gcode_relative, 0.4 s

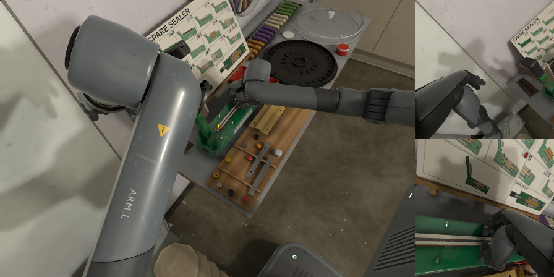R 653 -267 918, -13 9 -99, 91 -38 -16, 4, tips 17 32 108, 25 60 109, 6 44 72, -13 40 65. L 583 167 1311, 0 0 -100, -100 0 0, 96, tips 17 13 122, 29 -106 123, 6 -107 125, -18 -107 121. Base. Camera 268 261 1660, 41 -37 -83, -74 -67 -7

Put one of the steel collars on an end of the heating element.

T1 G91 G1 X-5.0 Y-1.8 Z4.0 A0.0 B0.0 C0.0 S5.7
T1 M100 (middle) 0.0 -0.2 1.0
